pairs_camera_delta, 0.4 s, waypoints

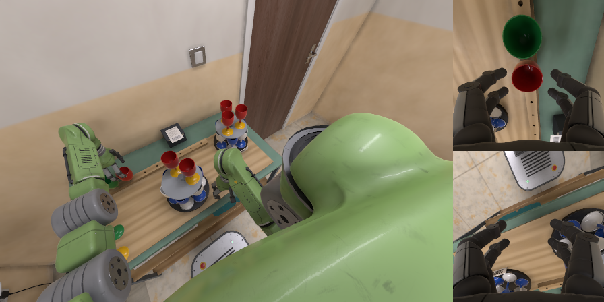R 6 177 672, 0 58 82, -97 18 -13, 72, tips 18 -44 146, 18 44 147, -18 43 147, -18 -44 147. L -518 90 731, -1 57 82, -47 -73 50, 72, tips 19 44 146, 18 -44 146, -18 -44 146, -18 44 146. Base. Camera 1607, 0 -57 -82

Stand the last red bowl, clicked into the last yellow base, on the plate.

R: grip=+1 thumb thumb_x=+0 thumb_y=+0 thumb_z=+0 index index_x=+0 index_y=+0 index_z=+0 middle middle_x=+0 middle_y=+0 middle_z=+0 ring ring_x=+0 ring_y=+0 ring_z=-1 | L: position x=+2 y=+14 z=+18 rotation rx=-0.1 ry=+0.0 rz=-0.1 grip=-11 thumb thumb_x=+0 thumb_y=-6 thumb_z=+0 index index_x=+0 index_y=+6 index_z=+0 middle middle_x=+0 middle_y=+6 middle_z=+0 ring ring_x=+0 ring_y=-6 ring_z=+0 | base forward=+0 left=+0 turn_left=+0.0
